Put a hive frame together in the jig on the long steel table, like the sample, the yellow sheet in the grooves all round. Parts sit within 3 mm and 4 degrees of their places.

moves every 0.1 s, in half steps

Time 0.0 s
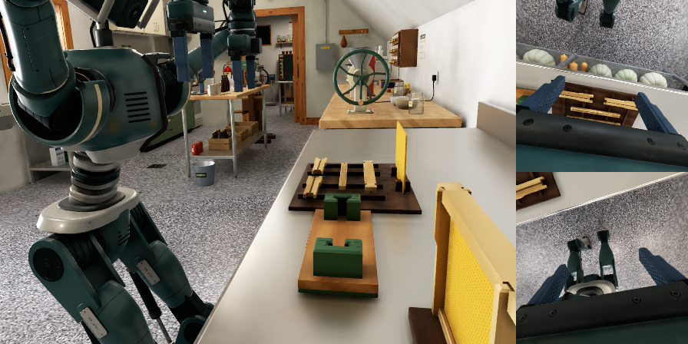C514 R472508458500600500477500403110e426467398 L491518531499600500524500597110e487476605

hold
B501499500
B503495500
B506489501
B509484501
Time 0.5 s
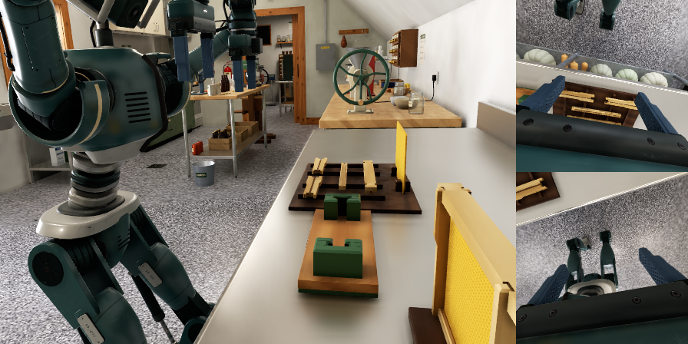C514 R472508456500600499477499403110e427467396 L491518529499600500524500597110e487476603

B512479502
B514475502
B516470503
B518467502
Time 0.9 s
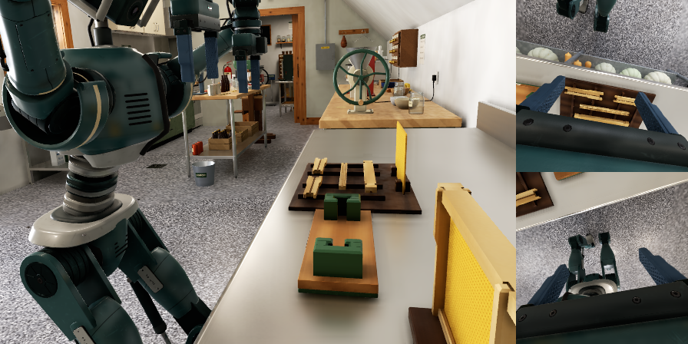C514 R476508445500600499477499403110e431467385 L494518518499600500523500597110e490476592

B520465503
B521464503
B521462503
B521462503
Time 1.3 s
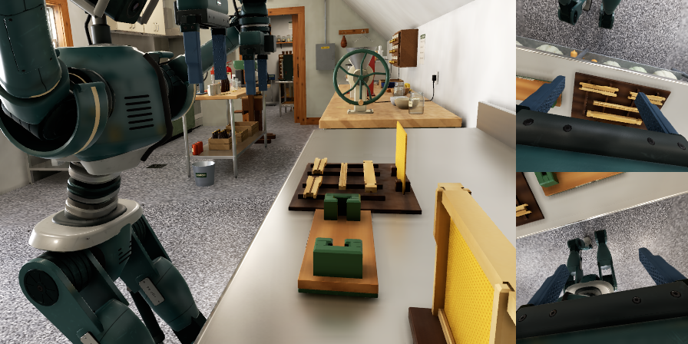C514 R480508431500600499478500402110e437467369 L498518504499600500523500597110e494476576

B521463503
B520464503
B519466502
B517469502
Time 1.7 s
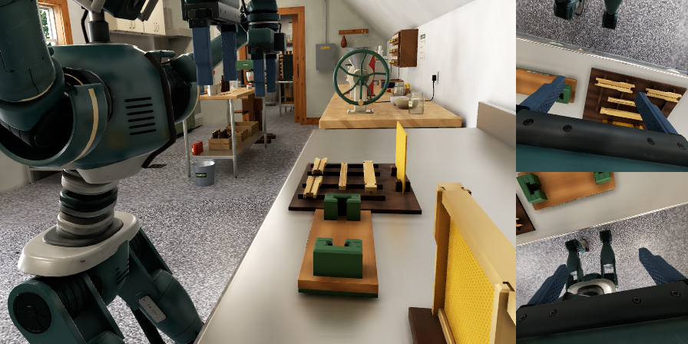C514 R486508412500600500479500402110e443467352 L504518486499600500522500598110e498476560

B515473502
B513477502
B510481502
B508486501
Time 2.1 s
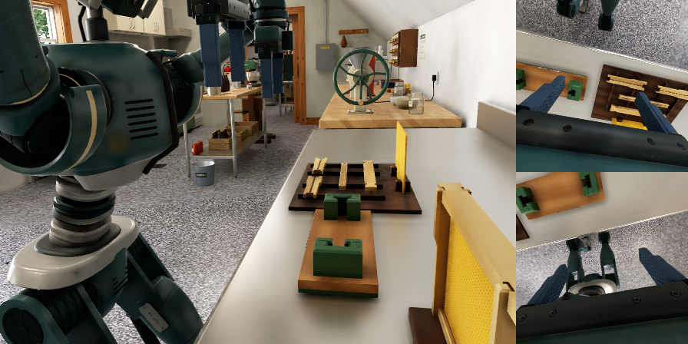C514 R490509401500600500480500402110e446467341 L507518475499600500521500598110e501476549

B505492501
hold
hold
hold
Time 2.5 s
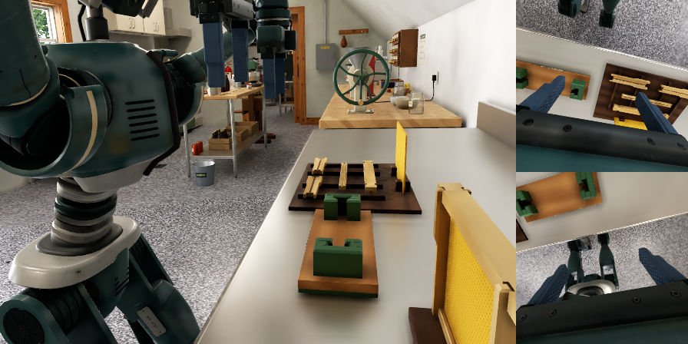C514 R491508399500600500480500402110e447467339 L508518473499600500521500598110e502476547

hold
hold
hold
hold
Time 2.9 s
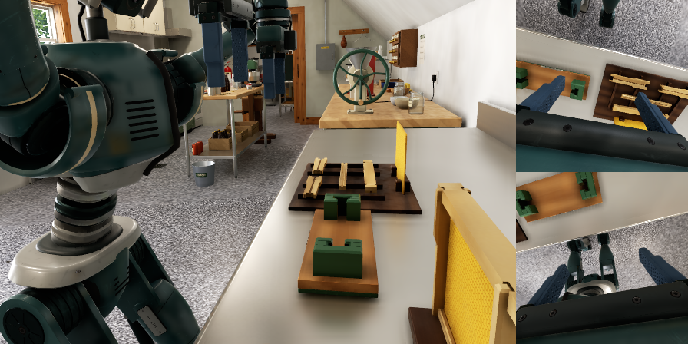C514 R491508399500600500480500402110e447467339 L508518473499600500521500598110e502476547

R494500483 L506506507500494500460
R490500463 L514514515500486500460
R482500438 L522522526500476500460
R477500423e450538458 L528528535500470500460
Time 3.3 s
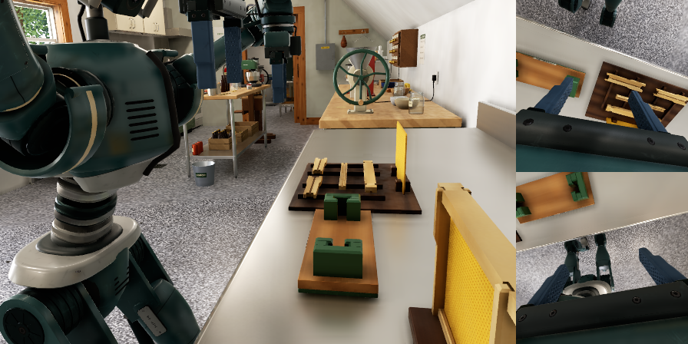C514 R488508390500600500480500402110e444471334 L511521477499600500509500600083e501478550

R472502410e441546455 L533532540500464500460
R469502404e442554457 L534532542500464500465
R470502402500502502500e444558461 L536534541500464500500
R471500404e448556468 L536534541502462500500
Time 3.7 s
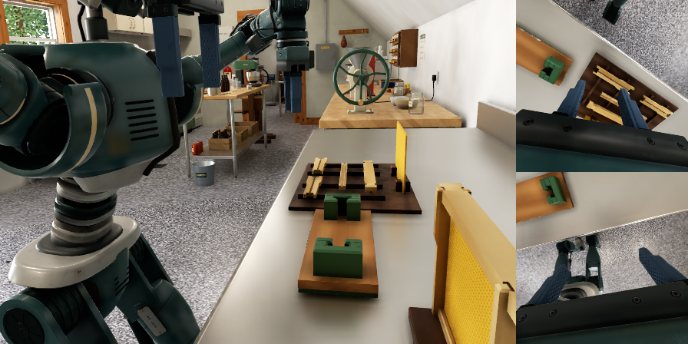C514 R482509371500600501479501402110e431482325 L518529486499600500483500598047e498484557

R472500410e450548476 L536534541502462500500
R477500421e450530486 L534534542500462498500
R483500440e454510496 L534534544500464498500
R489500459e466500501 L536534543500464500500
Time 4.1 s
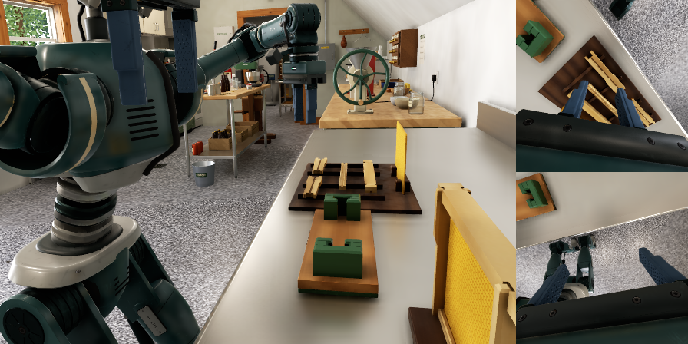C514 R478509356500600501479501402110e421489322 L525536494499600500457500590044e495489562

R493500475e478500501 L536534541500464500500
R497500484e488498501 L536534541502462500500
L536532541502462500500
R500500498 L534534542500464500500
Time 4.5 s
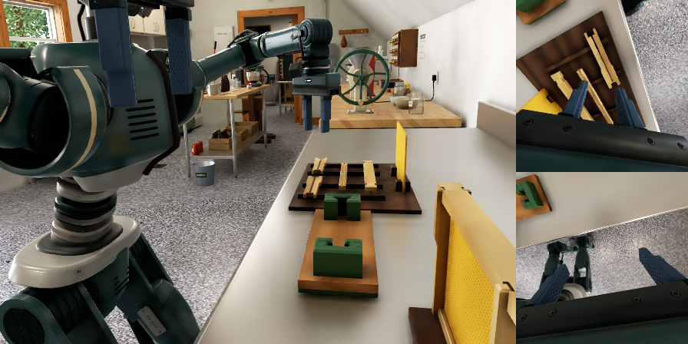C514 R477509353500600500479500402110e418489322 L533543503499600500434499575044e493493566

L534534542500464498500
L534534544500462498500
L536534541500462500500
L536534541500464500500
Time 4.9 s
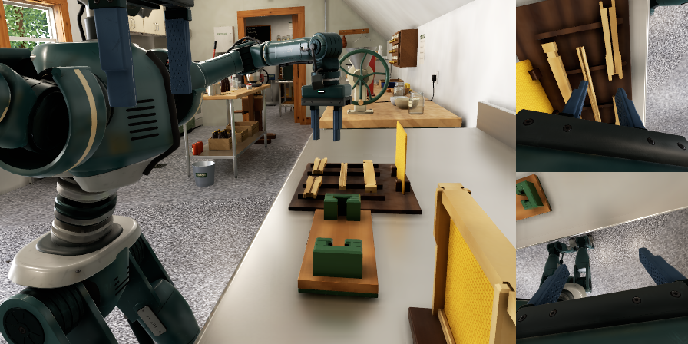C514 R477509353500600500479500402110e418489322 L540550512499600499416500555044e491498569

L536534541502464500500
L534532542502464500500
L531532538500466498500
L528528537500468498500e497504503
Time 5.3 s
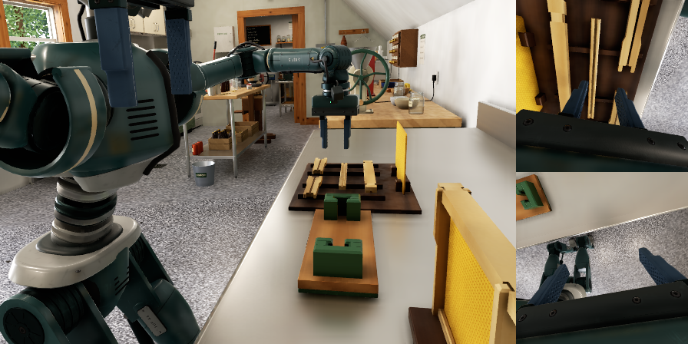C514 R477509353500600500479500402110e418489322 L547557520500600500405500532044e491501570

L522522528500476500500
L516516517500484500500
L510514508500492500500
L505512505502496500500
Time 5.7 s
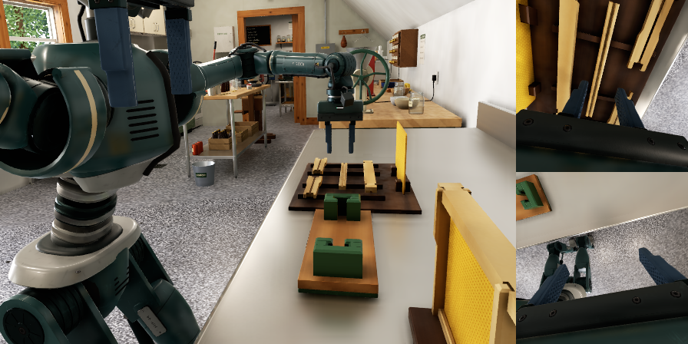C514 R477508353500600500479500402110e418489322 L550560524499600500402500521044e491501570

hold
L500502500
L500500500
hold
L500502500
L503516497498500500500
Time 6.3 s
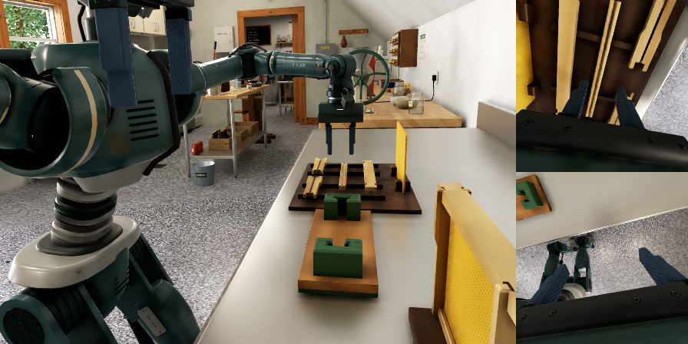C514 R477509353500600500479500402110e418489322 L550561524500600500402500521044e491501570

L508532492
L508544492
L507546494
L503544497498500498500
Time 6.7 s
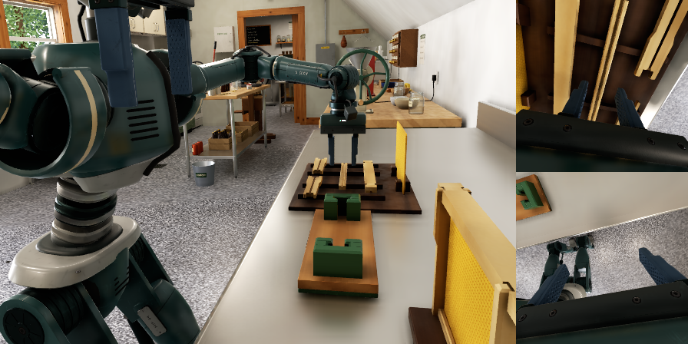C514 R477509353500600500479500402110e418489322 L552569522499600500402499521044e493503568

L502538498
L500528500
L500518500
L500508500
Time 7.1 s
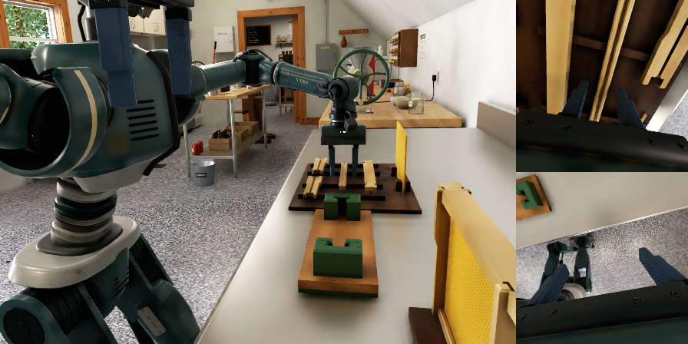C514 R477509353500600500479500402110e418489322 L552575522500600498402500521044e494505568

hold
L500500500
hold
L500500500500500500464
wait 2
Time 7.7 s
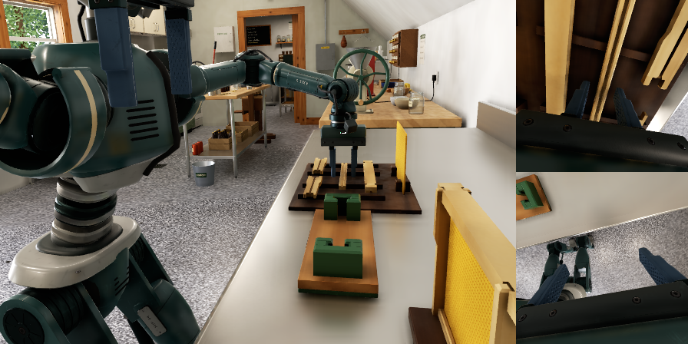C514 R477509353500600500479500402110e418489322 L552576522500600499402500521039e494505568

hold
hold
hold
L500496500
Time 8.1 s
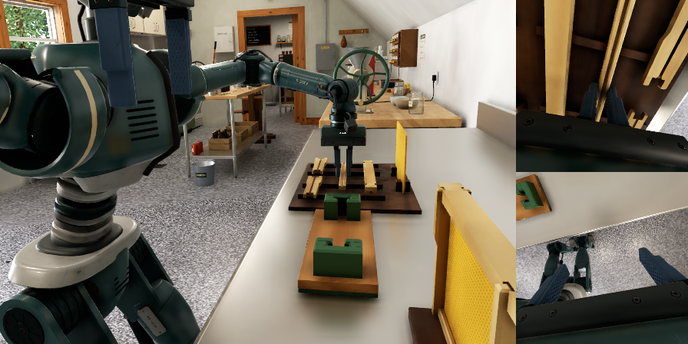C514 R477509353500600500479500402110e418489322 L552576522500600499402500521015e494505568

L500482500
L499464494
L495454466e508480490
L488452437e522472477
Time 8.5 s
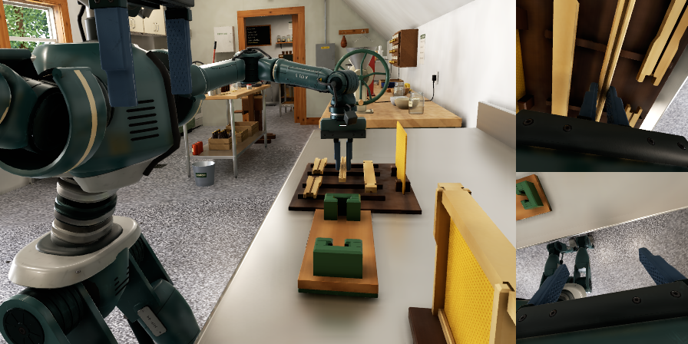C514 R477508353500600500479500402110e418489322 L552569520500600498402500521015e494503568

L485454413e532468467
L483456401e536468459
L479464396500500500500
L479470394
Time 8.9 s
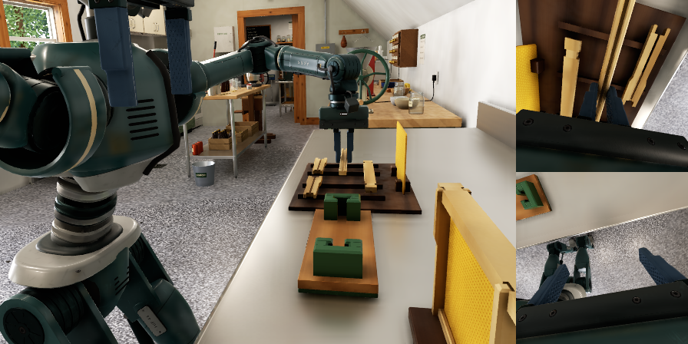C514 R477509353500600500479500402110e418489322 L548561500500600499402500521015e502497559

L480478392
L480484392
L479492392e541476424
L479498392e537476418
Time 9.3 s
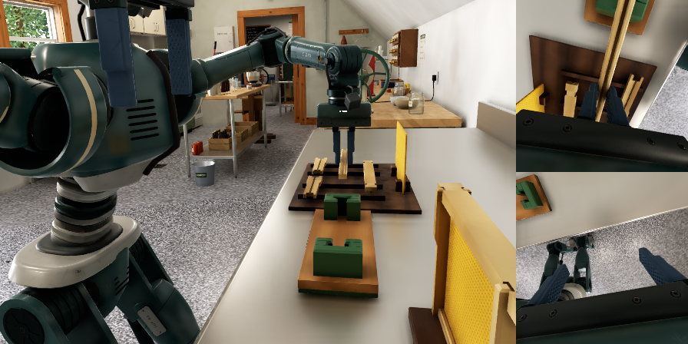C514 R477509353500600500479500402110e418489322 L543557478500600500402500521015e511492545

L478500390
L480502390
L480504392
L480504392
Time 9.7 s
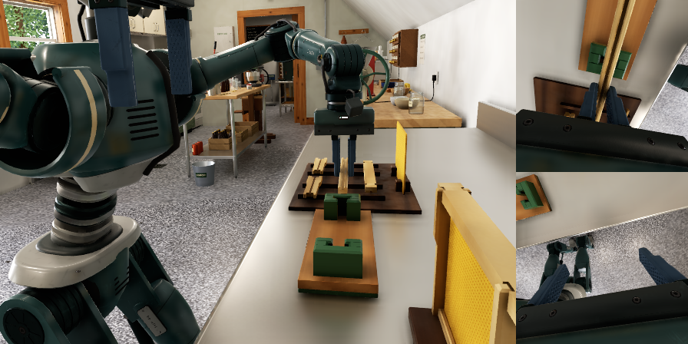C514 R477509353500600500479500402110e418489322 L539557455500600500402500521015e518489526

L478506390
L479506392e509498400
L480508398
L482506408
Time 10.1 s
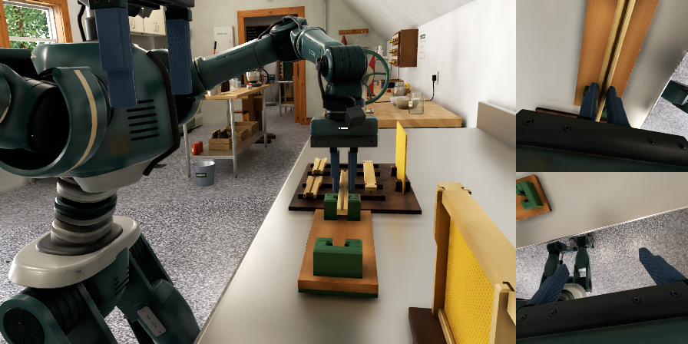C514 R477509353500600500479500402110e418489322 L535559433500600500402500521015e520490505

L487510429
L492514455
L497516478
L498514492
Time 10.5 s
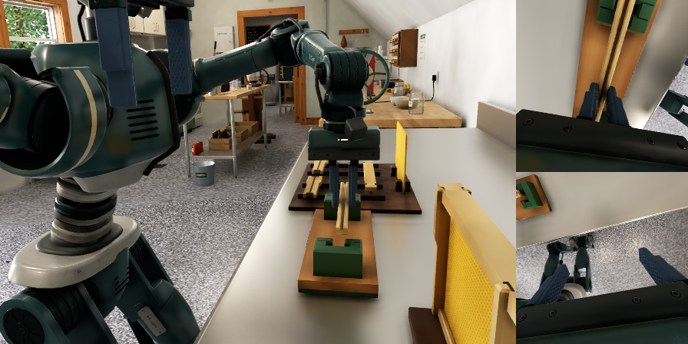C514 R477509353500600500479500402110e418489322 L533562422500600500402500521015e520492495

hold
hold
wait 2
L498504502
L497508503
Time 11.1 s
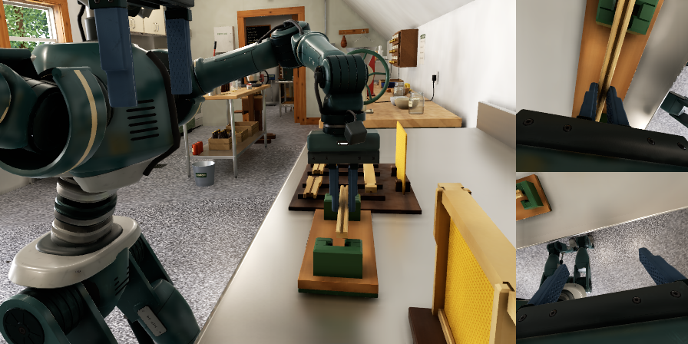C514 R477509353500600500479500402110e418489322 L532563422500600499402500521015e520493495

L495510503
L497510503
L497512503
L498512502
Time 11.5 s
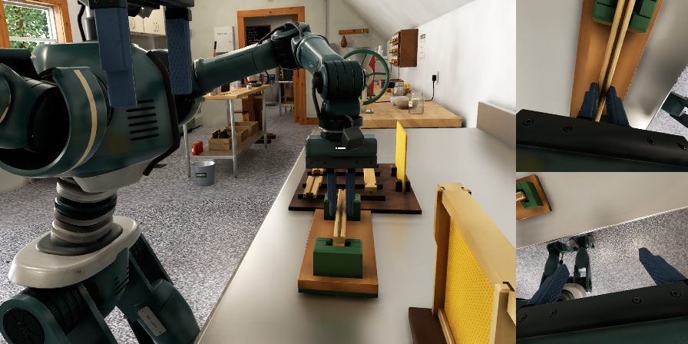C514 R477509353500600500479500402110e418489322 L532565422500600499402500521015e520494495

L500512500
L500512500
L500512500
L500510500
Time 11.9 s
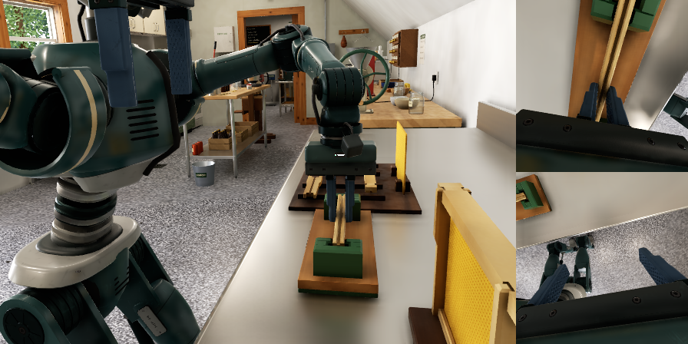C514 R477509353500600500479500402110e418489322 L531567422500600499402500521015e521495495

L500510500
L500510500
L500512500
L500512500
